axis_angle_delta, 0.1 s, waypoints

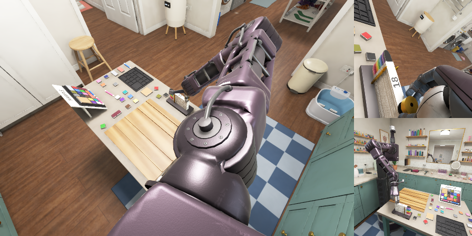R 269 -567 100, 0 0 -100, 38 -93 0, 25, tips 13 20 105, 20 58 105, 5 58 105, -9 34 51, -18 34 46. Base. Head -64 56. Camera 82 -67 706, 24 -50 -83, -90 -44 0

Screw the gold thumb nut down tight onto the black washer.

position: 0.0 -0.1 0.3; rotation: 0.01 -0.01 1.00 45.0; gripper: 2.5; thumb: -0.1 0.1 0.0; index: 0.0 0.0 0.0; middle: 0.0 -0.1 0.0; ring: 0.0 0.0 0.3; little: 0.1 -0.1 0.3
base: 0.0 0.0 0.0
head: 1.0 -0.1
